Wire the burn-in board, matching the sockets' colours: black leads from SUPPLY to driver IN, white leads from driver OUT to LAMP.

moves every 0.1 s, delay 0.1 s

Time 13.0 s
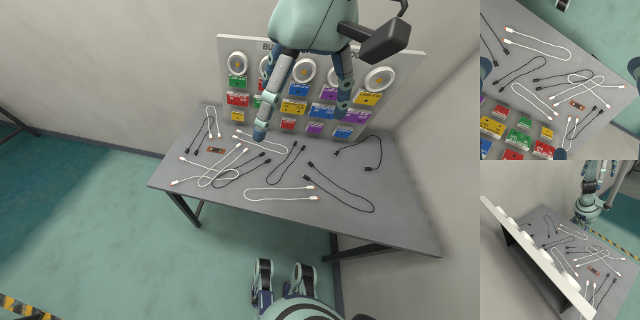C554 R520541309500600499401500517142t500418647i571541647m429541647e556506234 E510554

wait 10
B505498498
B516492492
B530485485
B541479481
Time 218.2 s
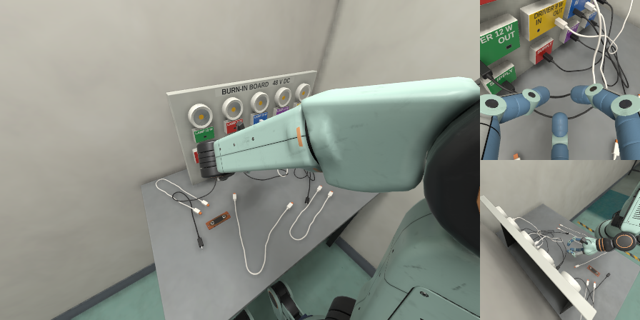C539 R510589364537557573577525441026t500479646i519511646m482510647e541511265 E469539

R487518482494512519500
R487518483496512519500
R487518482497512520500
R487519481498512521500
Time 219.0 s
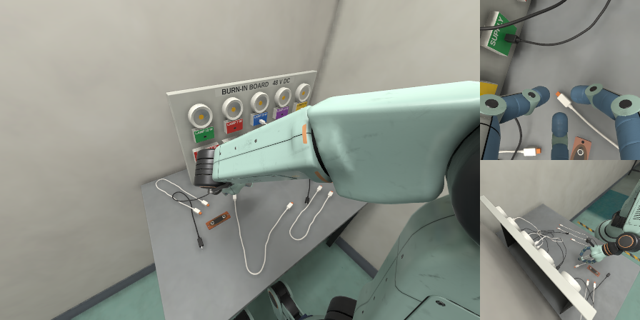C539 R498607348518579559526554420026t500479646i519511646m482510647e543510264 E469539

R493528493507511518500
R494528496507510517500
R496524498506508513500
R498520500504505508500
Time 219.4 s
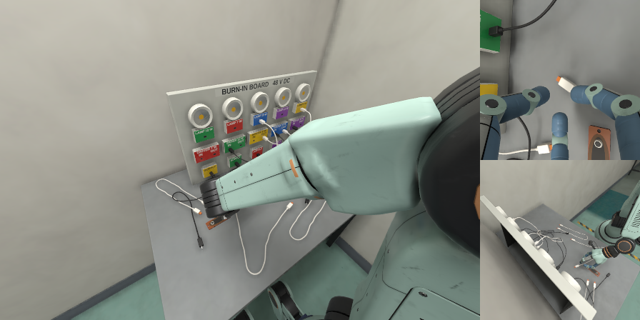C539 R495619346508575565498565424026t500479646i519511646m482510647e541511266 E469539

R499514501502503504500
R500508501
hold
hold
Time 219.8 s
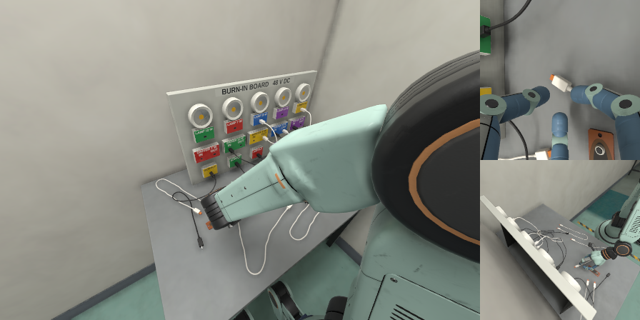C539 R494624346507574567491567427026t500479646i519511646m482510647e537512270 E469539

hold
R501502505
R501504510500499500500
R503507516499498500500
R504509519499497499500
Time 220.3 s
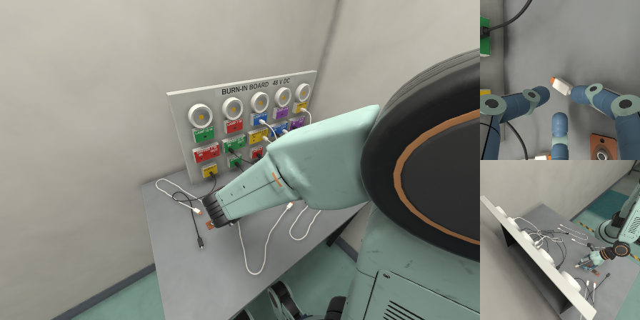C539 R495625348507574567492567426026t500479646i519511646m482510647e535512271 E469539

R503510515
R501510508500498500500
R500508503
R500507501m501500500
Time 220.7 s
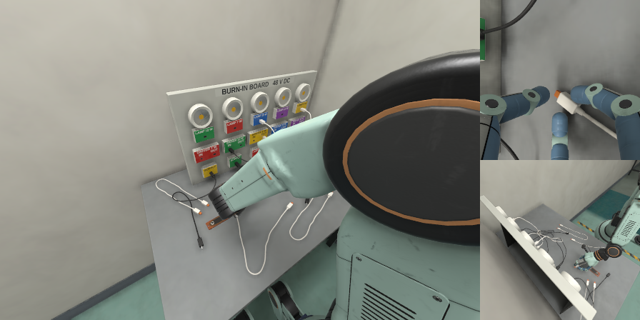C539 R496629354505575566495566425026t500479646i519511646m482510647e532514275 E469539

R500506500t500503499i495497498m505497498
R500505500t500504500i496498500m503498500
R500504500t500502500i497498499m503498499
R500503500t500505498i493496497m507496497
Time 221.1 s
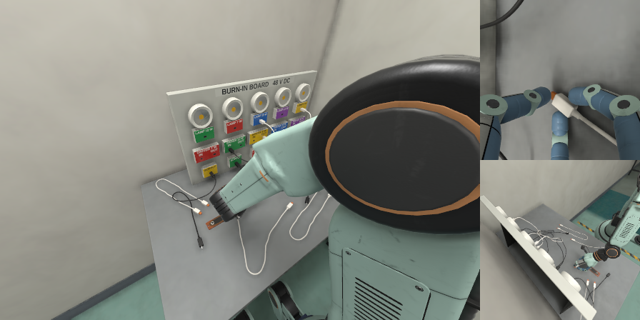C539 R496632355505575566495566425020t500481646i516509645m485509646e530515277 E469539

R500503500t500510496i488494494m513494494
R500503500t500510496i488495494m513494494
R500502500
Ri488497495
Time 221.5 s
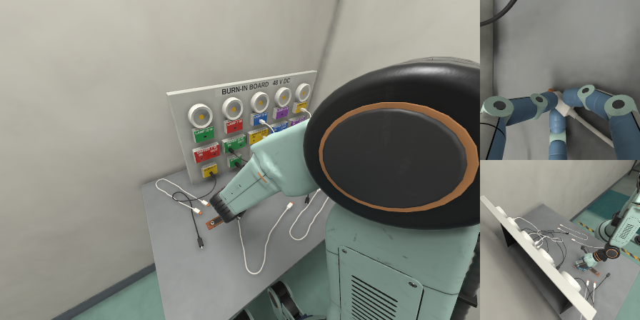C539 R496633354505575566495566425009t500489643i513504644m487504644e530515277 E469539

hold
hold
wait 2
R500497500m512498494
R500493500
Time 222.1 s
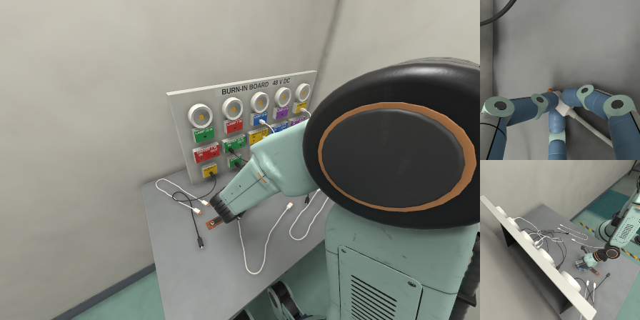C539 R496633354505575566495567426008t500490643i513503644m487503644e530515277 E469539

R500488500
R500487500t500502499
R500492500i488498494
hold
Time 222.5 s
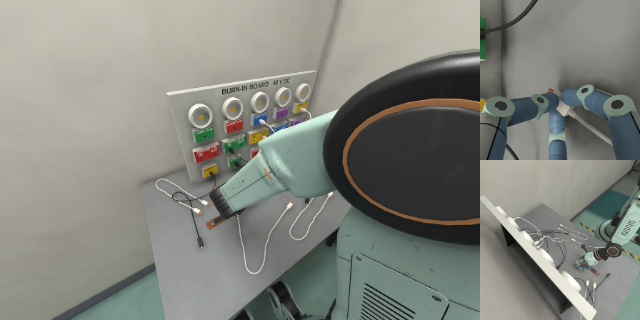C539 R496628354505575566495566425008t500490643i513504644m488504644e532514275 E469539

hold
R500496501501501501500t500504497i486496492m515496492
R501490501502501501500t500507496i483495490m518495490
R503482501504500503500i482495490m519494489
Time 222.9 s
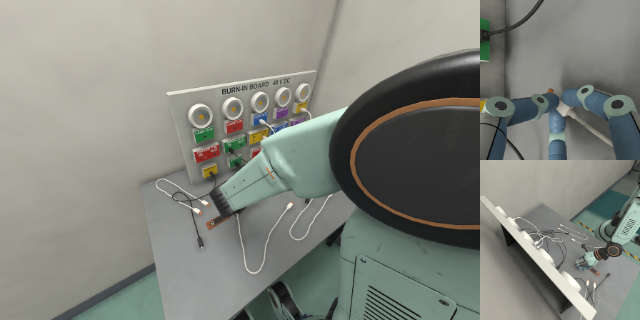C539 R496627355504574567494567426007t500491642i512504644m488503644e533514274 E469539

R505474501505500505500
R506464502506498507500
R507458503506494509500t500504498m519495489
R510454506506489509500i482495490
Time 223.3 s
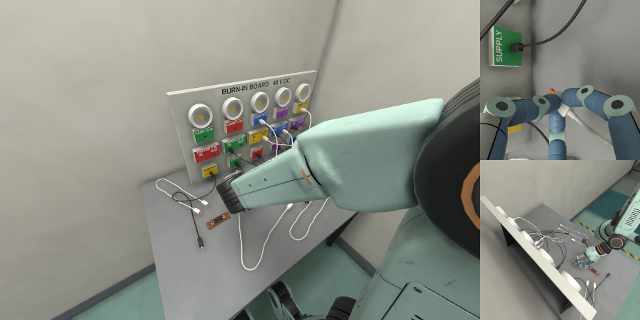C539 R497616355499570572490571431006t500492642i512504644m488503644e541511265 E469539

R512455510506484508500
R516462518505483502500m520495489
R520471527503485497500
R522479536502487493500i481495490
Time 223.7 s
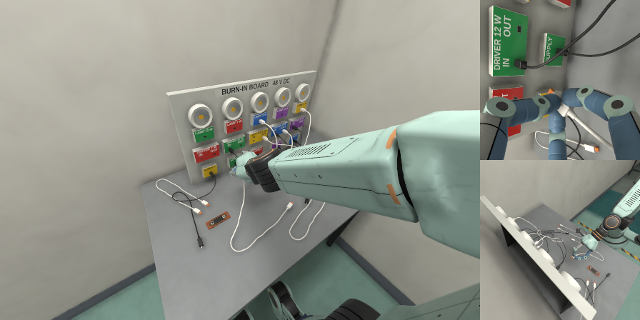C539 R502597361476563574497576435006t500492642i512504644m488503644e548509249 E469539

R523487540501487489500
R515497542500486487500
R505504542499485487500m520496488
R496510536499488490500
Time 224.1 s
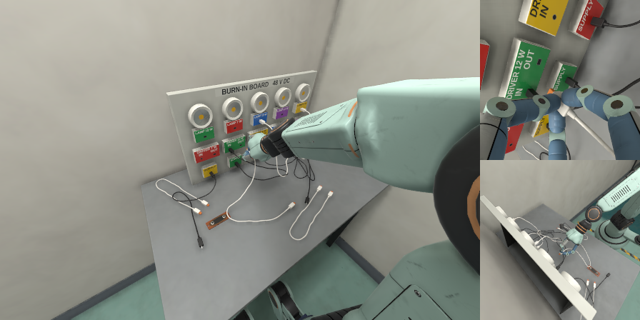C539 R510592380470567568525574438006t500492642i512504644m488503644e540510257 E469539

R492512526499492494500i481496489
R492509516499495497500
R494505509
R497502504
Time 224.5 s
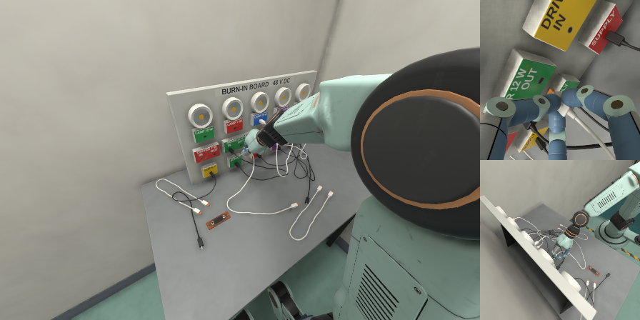C539 R508597390468571563538570440006t500492642i512504644m488503644e538512272 E469539

Rt500503498m521496488
Ri480496489
Rm521497488
hold
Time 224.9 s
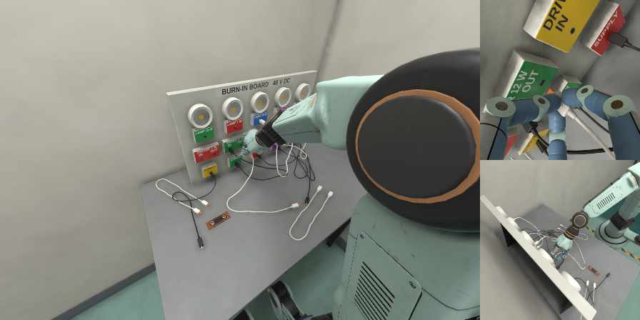C539 R507597390468571563538570440006t500492642i512504644m488503644e537513274 E469539

Rt500503499
R499500501t500506497i477494486m524495485
R498500503t500511494i472491480m529491479
R497500505499500499500i471491479m530491478
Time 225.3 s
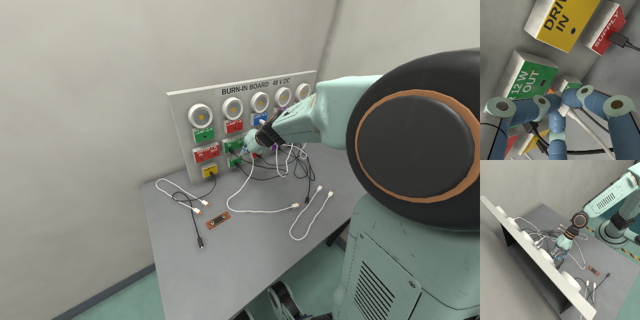C539 R507597390468571563538571440006t500492642i512504644m488504644e537513274 E469539

R496500506498500499500
R496500506m531491477
R497500505499499500500i471491478
R497500504
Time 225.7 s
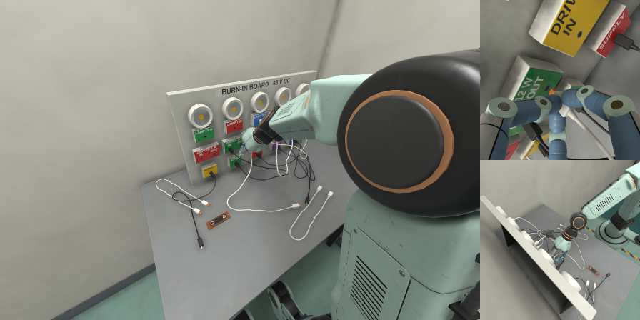C539 R505597393468572561539569439005t500494642i512504643m488504644e537514276 E469539

R497500504
R497500504t500508495i470491479
R498500503
R498501503
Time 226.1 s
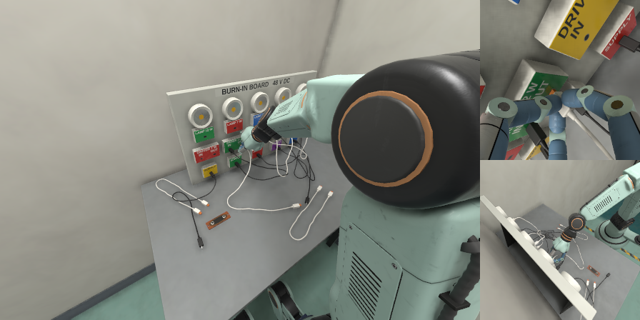C539 R504597395468573561539569439004t500494641i512504643m488504644e536514278 E469539

R497502505i470491478m532491476
R496503507
R496504509t500507496m531492477
R495504510i471490479
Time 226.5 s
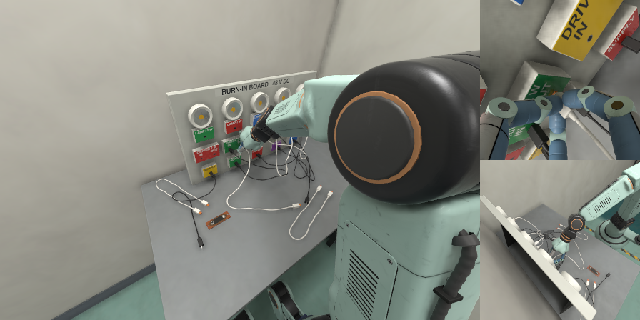C539 R503597396468573561539569439004t500495641i511505643m488504644e536515280 E469539

R494504511t500506497
R494505512t500510493i474486481m527486480
hold
R495505510m527485480
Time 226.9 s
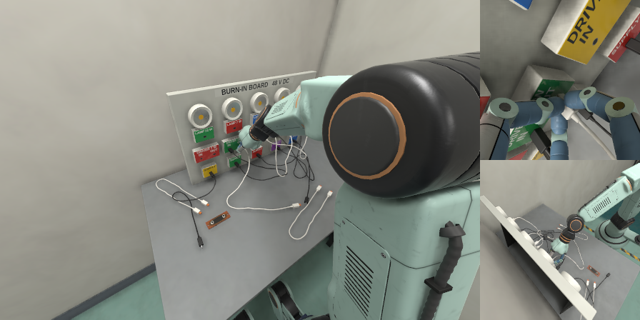C539 R502597398468573561539569439004t500497639i511507643m488506644e535515282 E469539

hold
hold
R497504506t500504498i486492492m515492492
R500503502t500500501i499500500m501500500
R501502500t500498500i501501500m498501500
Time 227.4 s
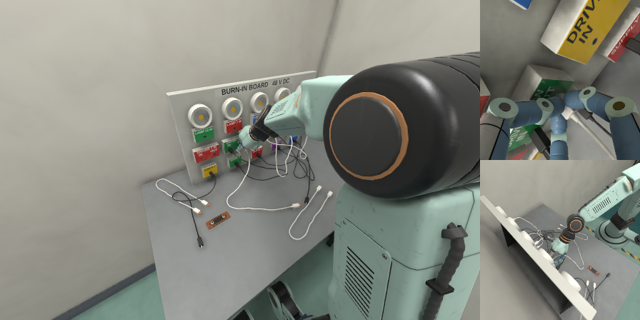C539 R502597397468573561539569439004t500497639i512507644m488506644e535515282 E469539

R502501497t500497500i502502500m498502500
R504499493i501501500
R507496489
R510488483
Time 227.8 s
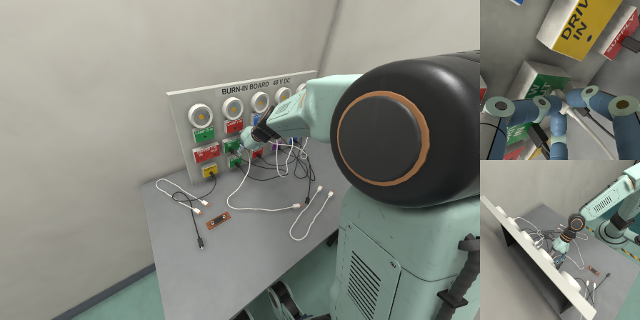C539 R504597394468573561539569439010t500493640i514508644m485507644e536514278 E469539

R511482480t500497501
R507488486t500492504i502501501m498501501
Rt500490505i503502502m497502502
Rt500491505i504502502m497502502
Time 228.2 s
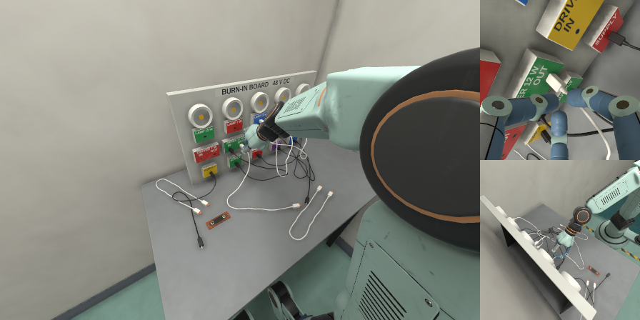C539 R508592388468572561539569439015t500488642i515509644m484508645e538512270 E469539

Rt500494503m498502501
R501499499t500496502i502501501
R501497498
R502495496t500498500
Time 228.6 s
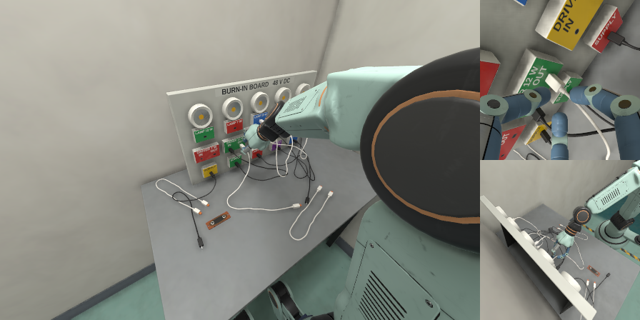C539 R508592388468573561539569439025t500480647i518510646m482510646e538512270 E469539

R505491492
R507487488
R512485484500497500500
R517484481500492500500
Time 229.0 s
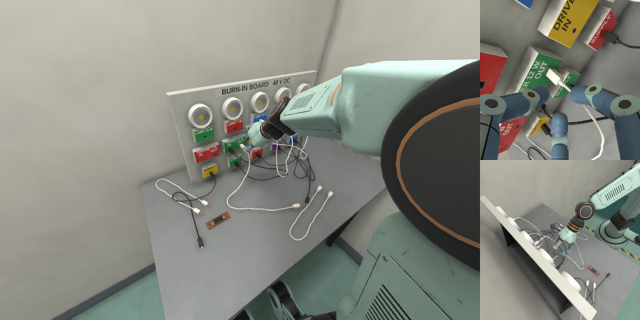C539 R510588385468572561539569439026t500479646i518510646m482510646e539511265 E469539

R524488480500486500500
R528494482500480500500
R531501486500476500500
R532507490499475500500
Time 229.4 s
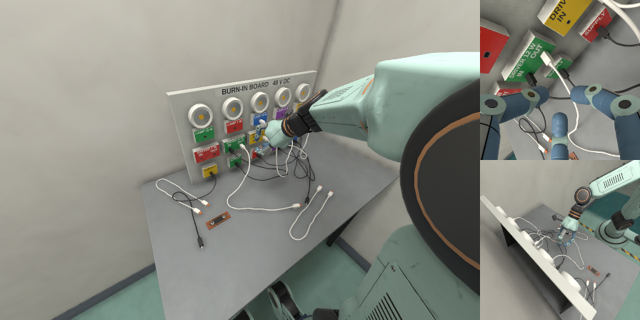C539 R521583376454572552552569450026t500478646i518510646m482510646e537510260 E469539

R533512493499474500500
R532516495499474501500
R532517495499475501500
R532517495499475501500
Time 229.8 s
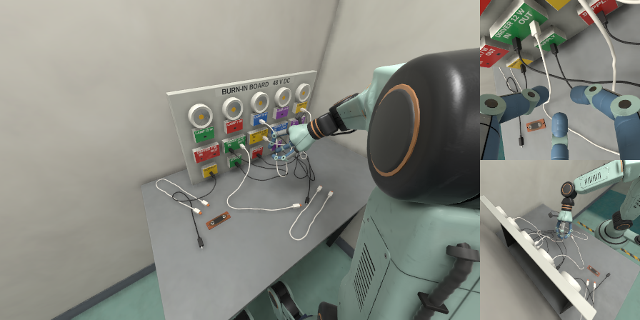C539 R534588372437572530566570473026t500478646i518510646m482510646e540513275 E469539

R531517495499475500500
R531517496499475500500
R531517496499475500500
R530517496499475500500
